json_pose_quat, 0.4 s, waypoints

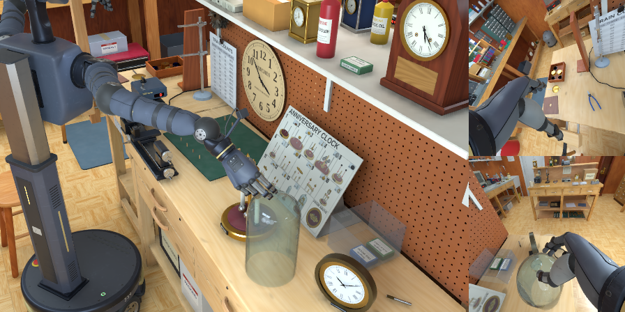R -117 -946 319, 47 -44 -77, -68 -73 0, 41, tips 15 19 124, 24 75 126, 6 75 126, -10 40 66, -21 39 60. L 540 177 456, 0 0 -100, -100 0 0, 96, tips 15 12 123, 21 -106 124, 4 -106 125, -13 -107 122, -28 -104 102. Base. Camera -1114 -1381 1111, 74 40 -54, 48 -88 0
{"right": {"position": [-0.117, -0.946, 0.319], "rotation": [0.126, 0.874, -0.346, 0.318], "gripper": 0.041, "thumb": [0.015, 0.019, 0.124], "index": [0.024, 0.075, 0.126], "middle": [0.006, 0.075, 0.126], "ring": [-0.010, 0.040, 0.066], "little": [-0.021, 0.039, 0.060]}, "left": {"position": [0.540, 0.177, 0.456], "rotation": [0.000, 0.707, -0.707, 0.000], "gripper": 0.096, "thumb": [0.015, 0.012, 0.123], "index": [0.021, -0.106, 0.124], "middle": [0.004, -0.106, 0.125], "ring": [-0.013, -0.107, 0.122], "little": [-0.028, -0.104, 0.102]}, "base": [0.000, 0.000, 0.000]}

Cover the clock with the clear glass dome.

{"right": {"position": [-0.099, -0.956, 0.291], "thumb": [0.015, 0.019, 0.125], "little": [-0.021, 0.040, 0.059]}, "left": {"position": [0.540, 0.176, 0.456]}}
